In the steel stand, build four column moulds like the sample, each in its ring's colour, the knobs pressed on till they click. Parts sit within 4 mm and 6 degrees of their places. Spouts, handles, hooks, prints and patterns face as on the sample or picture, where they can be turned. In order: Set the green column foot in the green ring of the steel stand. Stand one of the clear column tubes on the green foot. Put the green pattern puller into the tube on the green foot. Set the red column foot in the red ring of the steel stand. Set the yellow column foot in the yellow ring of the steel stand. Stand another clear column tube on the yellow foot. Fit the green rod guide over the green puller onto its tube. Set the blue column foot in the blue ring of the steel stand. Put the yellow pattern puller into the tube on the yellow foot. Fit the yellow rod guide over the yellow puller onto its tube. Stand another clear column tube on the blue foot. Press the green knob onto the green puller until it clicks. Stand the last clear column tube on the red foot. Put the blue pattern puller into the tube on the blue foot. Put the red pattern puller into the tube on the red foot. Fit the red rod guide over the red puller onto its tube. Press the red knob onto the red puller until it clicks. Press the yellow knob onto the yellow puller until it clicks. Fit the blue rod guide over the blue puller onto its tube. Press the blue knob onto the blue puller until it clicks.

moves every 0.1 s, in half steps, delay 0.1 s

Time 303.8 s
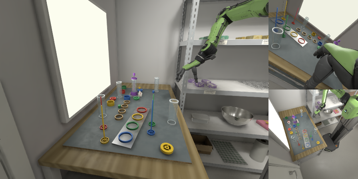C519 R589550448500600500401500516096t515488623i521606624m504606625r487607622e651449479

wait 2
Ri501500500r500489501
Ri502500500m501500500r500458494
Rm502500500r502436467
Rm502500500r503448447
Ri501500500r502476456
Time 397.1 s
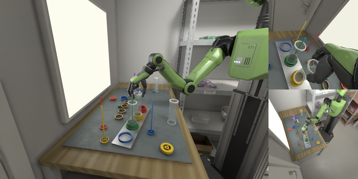C519 R505563409499600500405499470038t515519624i523572625m506571625r490543555e583558437

R500540500
R500532500
hold
hold
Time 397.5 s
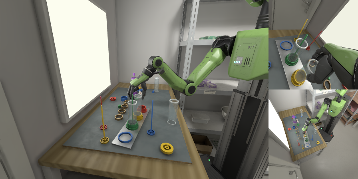C519 R505566409499600500405499470038t515519624i523572625m506571625r490543555e584559437

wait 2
R502510500t501519496i499491498m500491497
R502502500t500499500i500499500m500499500
R500500500t500498500i500501500m500501500
Rt500498500i500503500m500503500
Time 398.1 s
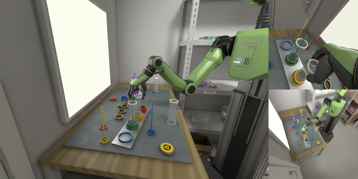C519 R505566409500600501405500470041t515517624i524573625m506572625r490543555e584559437

Rt500498500i500504500m500504500
R502496500t500494500i500508500m500509500r500499503
R500468502t500492500i500510500m500511500r500499505
R498440510500504502500t500494500m500508500r500499506
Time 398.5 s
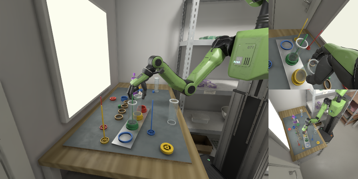C519 R505565409500600501405501470051t515512624i524579625m506579625r490542557e583558436

R498450538500516502500i500504500r500499506
R498476569498528500500t500500501r500499505
R499502586498534502500r500499504
R498520587498536502500t500501500
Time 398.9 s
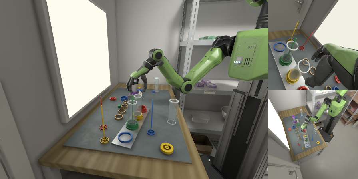C519 R505556420499600500401499484061t515508624i524585625m506585625r490541564e580557445

R498530589498536500500
R497536593500536500500
R498540598502536500500
R498542600502534498500
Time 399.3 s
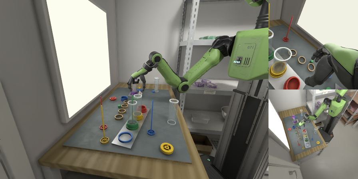C519 R504563439498600499401499512060t515509624i524585625m506585625r490540566e584561460

R498540598503534496500
R499542596502534498500
R499544596502536498500
R499546594500536498500
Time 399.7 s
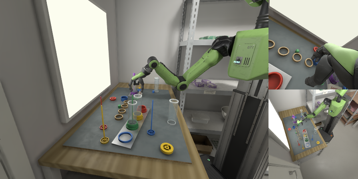C519 R504573460500600501407500538061t515509624i524585625m506585625r490540566e588561474

R498550587500536500500
R500554578498534502500
R500562559498524502500
R500564539500512500500
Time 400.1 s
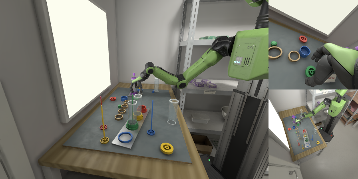C519 R504584478500600500420501560061t515509624i524585625m506585625r490540566e592561482

R502542519500504500500
hold
R502500502
hold
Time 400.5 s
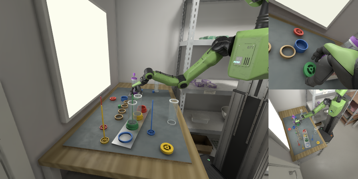C519 R504592482500600499422501563061t515509624i524585625m506585625r490540566e593562483

hold
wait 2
R498498500
hold
R500500500
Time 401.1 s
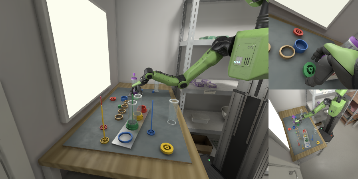C519 R504592482500600499422501563061t515509624i524585625m506585625r490540566e593562483

hold
hold
R500508502500498500500t500505500i500495500m500495500
R502516502502496500500
R502520500t500505500i500495500m500495500
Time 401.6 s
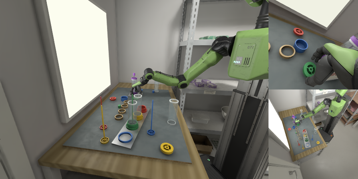C519 R504593483500600500421500562054t515512624i524581625m506581625r490540566e594562484

R500516500500498500500t500504500i500495500m500495500
R500510500500498500500t500504500i500495500m500495500
Rt500504500i500495500m500495500
Rt500499500i500498500m500500499
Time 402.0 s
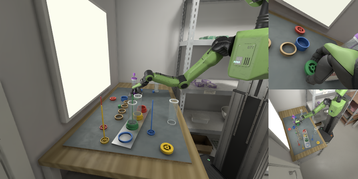C519 R504596483500600500421500561047t515515624i524576625m506577626r490540566e595563484

Rt500505500m500498500
Rt500510499i500497500m500496499r500500497
Rt501515498i499495499m500494499
Rt501513498i499494499r500500497
Rt501514498i499492499m500492498r500500497
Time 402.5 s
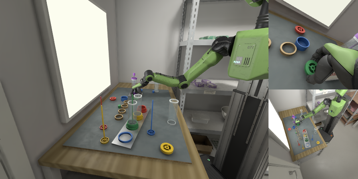C519 R504596483500600500421500561045t515516624i524576625m506577625r490540563e595563484

R500496498
R500470492r500500497
R498440481r500501497
R496428458500490500500
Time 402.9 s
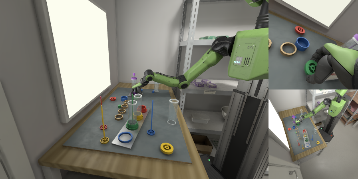C519 R504591481500600500421500561044t515516624i524576626m506576625r490540560e593562483

R495430436500478500500r500501497
R494434421500470500500
R493442415500468498500
R494448411498466498500r500501499
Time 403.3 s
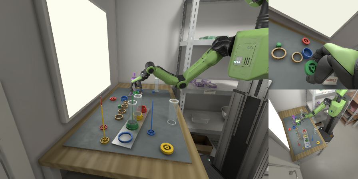C519 R503576467500600501411500546044t515516624i524575626m506576625r490542557e587561474

R495450407498466500500
R495452407498466500500
R493452407498466500500
R493452407498466500500
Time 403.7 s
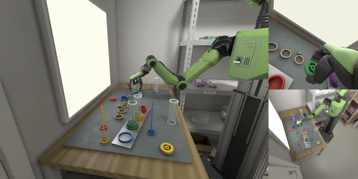C519 R501566448501600500402501522044t515516624i524575626m506576625r490543556e581558461

R495452407498466500500
R495452407498466500500
R495452407498466502500
R495452407498468502500
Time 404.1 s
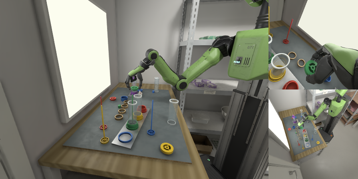C519 R500555427501600499400501496044t515516624i524575626m506576625r490543556e576553446

R495454407500468500500
R495454405500468500500
R495456405500470502500
R495462403500470502500
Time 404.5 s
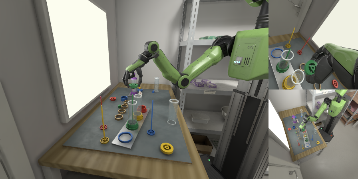C519 R499545407501600499404501472044t515516624i524575626m506576625r490543556e572543432

R497474405500472500500
R497506424500478500500
R498536451500486502500
R499532475
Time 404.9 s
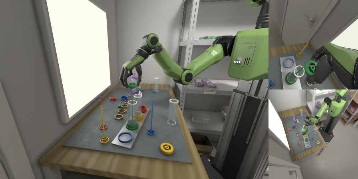C519 R498543389501600500411501454044t515516624i524575626m506576625r490543556e572539423

R502510492500498500500
hold
hold
R502504498498500502500
